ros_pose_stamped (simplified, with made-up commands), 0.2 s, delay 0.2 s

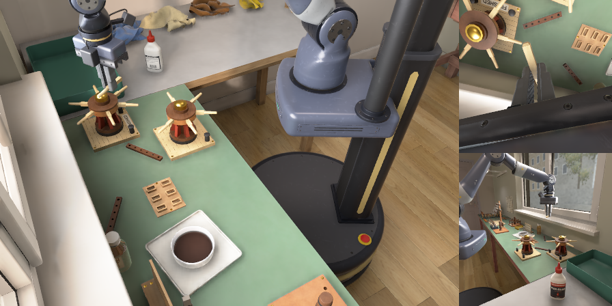R 598 182 255, 0 0 -100, -89 45 0, 8. Base. Camera 302 968 833, 1 -70 -72, -100 -2 1
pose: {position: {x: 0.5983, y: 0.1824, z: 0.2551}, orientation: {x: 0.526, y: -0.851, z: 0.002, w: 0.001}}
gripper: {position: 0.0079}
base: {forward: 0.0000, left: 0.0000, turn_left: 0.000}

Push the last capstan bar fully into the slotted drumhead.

pose: {position: {x: 0.5868, y: 0.1556, z: 0.2863}, orientation: {x: 0.388, y: -0.922, z: 0.002, w: 0.001}}
gripper: {position: 0.0000}
base: {forward: 0.0000, left: 0.0001, turn_left: 0.001}
